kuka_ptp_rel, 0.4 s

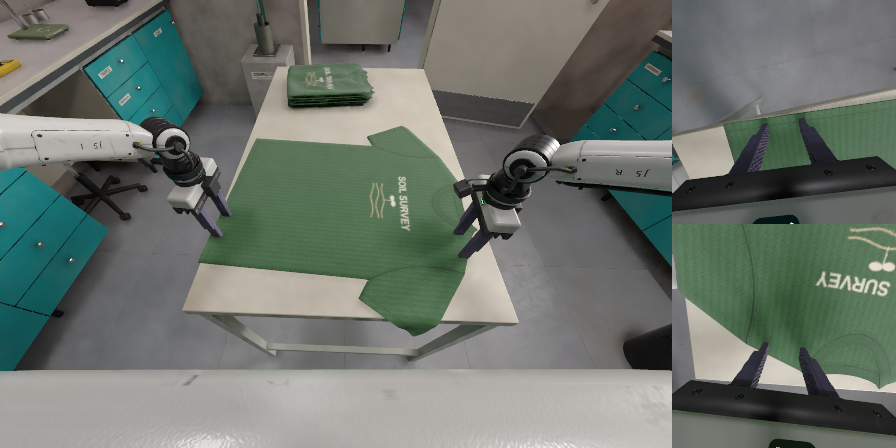R joints 97 54 -123 99 -90 62 -40, 451 -313 825, 0 0 -100, 99 -10 0, 56. L joints 96 43 -124 81 -80 61 -61, 516 305 818, 0 0 -100, 99 -11 0, 56. Torso joints 385. Base. Head 0 55. Camera 142 0 1343, 57 0 -82, 0 -100 0

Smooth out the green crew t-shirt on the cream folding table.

R: PTP_REL {A1 -1.03, A2 -0.73, A3 -0.05, A4 -0.74, A5 -0.34, A6 -0.80, A7 0.23}
L: PTP_REL {A1 -0.80, A2 -0.22, A3 0.00, A4 -0.48, A5 -0.18, A6 -0.56, A7 -0.10}
